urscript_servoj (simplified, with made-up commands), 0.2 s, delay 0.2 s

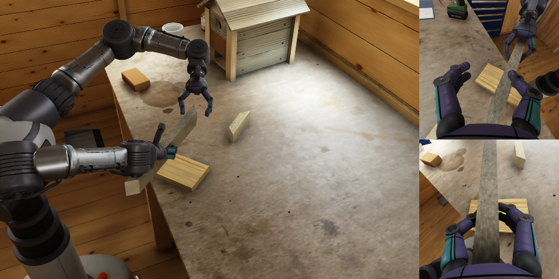R joints 120 -11 51 71 23 -32 15, 336 191 112, -8 82 -57, 99 1 -12, 16, tips 0 -13 94, 8 14 96, -8 14 96. L joints 147 64 21 76 -1 -72 1, 372 292 164, 30 -84 -46, -94 -35 2, 49, tips 0 31 96, 8 -30 97, -8 -29 96. Torso joints 202. Camera 710 -410 735, -30 70 -65, 92 38 -1
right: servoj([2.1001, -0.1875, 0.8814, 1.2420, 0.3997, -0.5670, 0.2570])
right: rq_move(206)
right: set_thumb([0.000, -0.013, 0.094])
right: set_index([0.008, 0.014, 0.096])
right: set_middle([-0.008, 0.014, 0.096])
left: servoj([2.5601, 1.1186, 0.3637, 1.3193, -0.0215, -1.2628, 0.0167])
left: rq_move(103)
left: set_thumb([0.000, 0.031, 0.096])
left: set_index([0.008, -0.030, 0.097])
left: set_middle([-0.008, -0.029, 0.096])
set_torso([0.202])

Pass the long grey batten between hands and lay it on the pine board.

right: servoj([2.2275, -0.1585, 0.9176, 1.5394, 0.5134, -0.1321, 0.3567])
right: rq_move(251)
right: set_thumb([0.000, 0.015, 0.073])
right: set_index([0.008, -0.012, 0.082])
right: set_middle([-0.008, -0.012, 0.082])
left: servoj([2.6207, 1.0871, 0.3043, 1.4104, -0.0827, -0.9345, 0.2274])
left: set_middle([-0.008, -0.030, 0.096])
